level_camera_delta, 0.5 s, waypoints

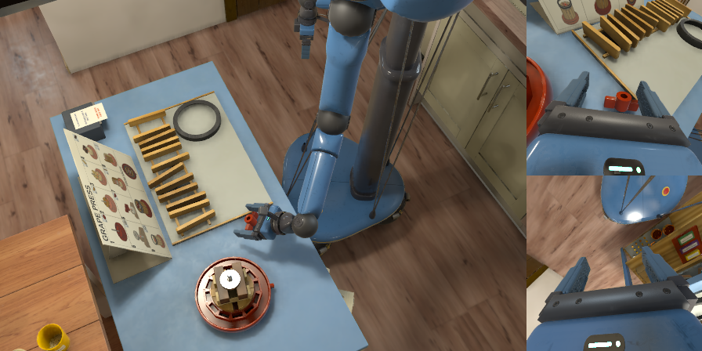R 131 1466 1423, 0 100 0, -7 0 -100, 94. L -83 1511 731, -80 51 32, 37 1 93, 85. Base. Camera 2355, -2 86 51, 100 2 0

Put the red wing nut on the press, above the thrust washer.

R500500500 L500524499501500500500 B500500500
